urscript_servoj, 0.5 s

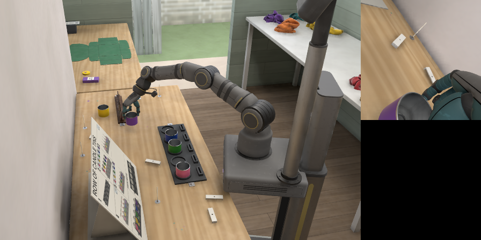R joints 36 64 11 46 27 57 -78, 616 -217 76, 0 0 -100, 84 55 0, 34, tips 13 6 104, 13 69 105, 5 37 55. Torso joints 588. Base. Camera 240 1217 971, 8 -84 -53, -99 -10 1
servoj([0.6265, 1.1194, 0.2006, 0.7944, 0.4792, 1.0014, -1.3609])
rq_move(148)
set_thumb([0.013, 0.006, 0.104])
set_index([0.013, 0.069, 0.105])
set_middle([0.005, 0.037, 0.055])
set_torso([0.588])
set_base([0.000, 0.000, 0.0000])

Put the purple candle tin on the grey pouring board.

servoj([0.8988, 0.6231, 0.2922, 1.5532, 0.5947, 0.8641, -1.6249])
rq_move(194)
set_thumb([0.013, 0.018, 0.104])
set_index([0.014, 0.057, 0.104])
set_middle([0.005, 0.037, 0.053])
